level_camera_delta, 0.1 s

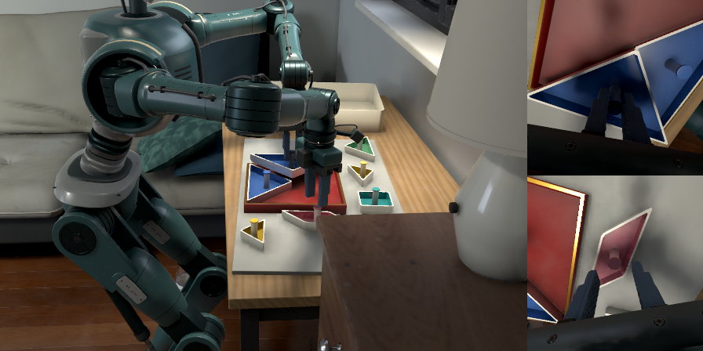R 119 611 1224, 0 100 -1, 47 -1 -88, 41. L 76 613 1455, 0 100 -1, -98 0 -17, 17. Base. Camera 695, 0 42 91, 100 -1 0

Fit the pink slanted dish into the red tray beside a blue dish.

R500503499500500500500 L500499501500500500484 B500500500
